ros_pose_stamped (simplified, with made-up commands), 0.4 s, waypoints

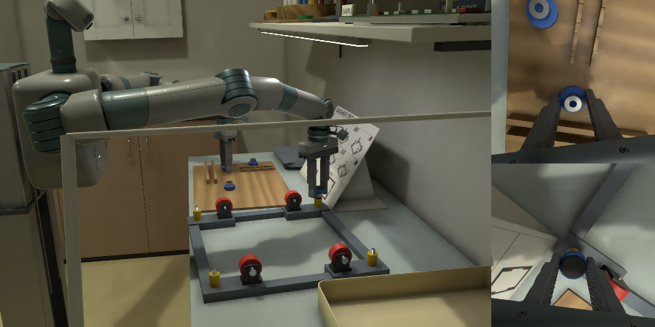R 762 24 74, 0 -1 -100, -85 -53 0, 40. L 507 484 30, 0 0 -100, 31 -95 0, 40. Base. Camera 401 -1333 594, 10 95 -29, 99 -11 -3
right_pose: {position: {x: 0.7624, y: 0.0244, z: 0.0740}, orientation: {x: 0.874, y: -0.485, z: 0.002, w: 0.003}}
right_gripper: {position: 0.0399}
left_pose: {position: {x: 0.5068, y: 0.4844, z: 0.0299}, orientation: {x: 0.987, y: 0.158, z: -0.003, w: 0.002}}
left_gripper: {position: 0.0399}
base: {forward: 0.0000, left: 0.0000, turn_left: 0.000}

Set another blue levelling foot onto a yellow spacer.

right_pose: {position: {x: 0.7623, y: 0.0258, z: 0.0717}, orientation: {x: 0.556, y: -0.831, z: 0.005, w: 0.003}}
right_gripper: {position: 0.0299}
left_pose: {position: {x: 0.5068, y: 0.4843, z: 0.0712}, orientation: {x: 0.987, y: 0.158, z: -0.003, w: 0.002}}
left_gripper: {position: 0.0007}
base: {forward: 0.0000, left: 0.0001, turn_left: 0.000}
